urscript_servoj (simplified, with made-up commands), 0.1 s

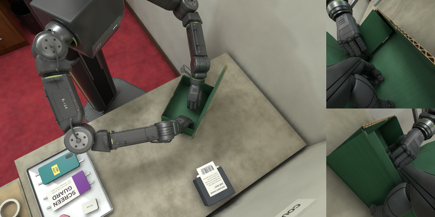R joints 51 41 -67 87 84 -46 -64, 553 -115 23, 34 2 -94, 1 100 3, 26, tips 12 22 104, 17 61 105, 3 60 105, -10 59 102, -23 60 91. L joints 58 30 -78 87 74 -46 -30, 529 26 16, 14 2 -99, -21 98 -1, 40, tips 13 -13 105, 17 -66 106, 3 -66 105, -11 -66 102, -23 -68 91. Torso joints 722. Base. Camera 597 -437 950, -17 36 -92, 88 48 3
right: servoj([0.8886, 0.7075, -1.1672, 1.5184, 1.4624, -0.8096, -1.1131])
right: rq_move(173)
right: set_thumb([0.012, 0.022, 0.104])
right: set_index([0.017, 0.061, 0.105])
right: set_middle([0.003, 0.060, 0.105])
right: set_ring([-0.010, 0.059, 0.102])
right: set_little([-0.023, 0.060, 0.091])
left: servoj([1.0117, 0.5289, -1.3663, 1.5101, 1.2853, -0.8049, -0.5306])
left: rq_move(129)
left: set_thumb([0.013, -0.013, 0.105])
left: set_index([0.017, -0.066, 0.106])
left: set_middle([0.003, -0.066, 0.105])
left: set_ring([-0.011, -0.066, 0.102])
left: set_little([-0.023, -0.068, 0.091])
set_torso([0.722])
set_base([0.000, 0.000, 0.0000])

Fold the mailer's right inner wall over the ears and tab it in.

right: servoj([0.8536, 0.7170, -1.1178, 1.4793, 1.5959, -0.8073, -1.2616])
right: rq_move(229)
right: set_thumb([0.014, 0.034, 0.101])
right: set_index([0.017, 0.053, 0.103])
right: set_middle([0.003, 0.054, 0.103])
right: set_ring([-0.010, 0.056, 0.101])
right: set_little([-0.023, 0.057, 0.091])
left: servoj([1.0044, 0.5195, -1.3738, 1.4887, 1.2852, -0.8011, -0.5444])
left: rq_move(117)
left: set_thumb([0.011, -0.013, 0.105])
left: set_index([0.019, -0.072, 0.106])
left: set_ring([-0.011, -0.065, 0.102])
set_torso([0.721])
set_base([0.000, 0.000, -0.0001])
